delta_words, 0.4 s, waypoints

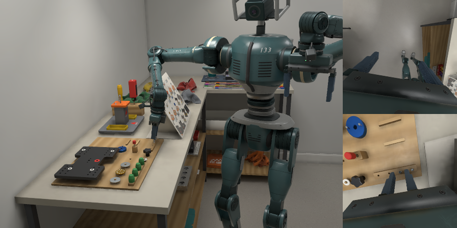R -111 617 1510, -18 98 3, 18 0 98, 26. L 394 282 962, 0 100 0, -81 0 58, 110. Base. Camera 673, -1 32 95, 100 4 0

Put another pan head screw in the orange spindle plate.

R down 4 tipaway 0 L up 1 B500500500
